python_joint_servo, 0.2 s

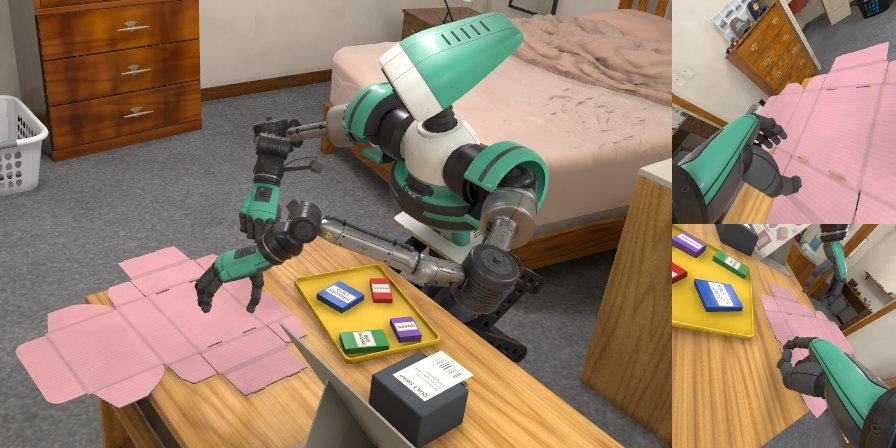R joints 68 53 -47 127 67 -71 16, 486 -81 860, 6 6 -100, 68 73 8, 0, tips 33 78 95, 29 110 121, 5 40 64, -10 37 58, -22 37 54. L joints 95 40 -65 84 75 -63 5, 682 125 913, 11 -5 -99, -80 58 -12, 61, tips 15 -10 125, 21 -86 126, 4 -85 125, -12 -85 122, -28 -87 109. Torso joints 134. Base. Camera 1216 1120 1717, -53 -69 -49, -82 57 7
right.servo_j([1.183, 0.931, -0.825, 2.224, 1.163, -1.237, 0.282])
right.gripper.move(0.000)
right.move_thumb(0.033, 0.078, 0.095)
right.move_index(0.029, 0.110, 0.121)
right.move_middle(0.005, 0.040, 0.064)
right.move_ring(-0.010, 0.037, 0.058)
right.move_little(-0.022, 0.037, 0.054)
left.servo_j([1.661, 0.706, -1.130, 1.473, 1.303, -1.105, 0.079])
left.gripper.move(0.061)
left.move_thumb(0.015, -0.010, 0.125)
left.move_index(0.021, -0.086, 0.126)
left.move_middle(0.004, -0.085, 0.125)
left.move_ring(-0.012, -0.085, 0.122)
left.move_little(-0.028, -0.087, 0.109)
torso.move(0.134)
base.move(0.000, 0.000, 0.000)

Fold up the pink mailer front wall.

right.servo_j([1.177, 0.930, -0.825, 2.220, 1.168, -1.227, 0.273])
right.move_index(0.029, 0.109, 0.121)
left.servo_j([1.695, 0.598, -1.110, 1.319, 1.430, -1.174, -0.147])
left.gripper.move(0.059)
left.move_thumb(0.015, -0.009, 0.125)
left.move_index(0.021, -0.085, 0.125)
left.move_ring(-0.012, -0.084, 0.122)
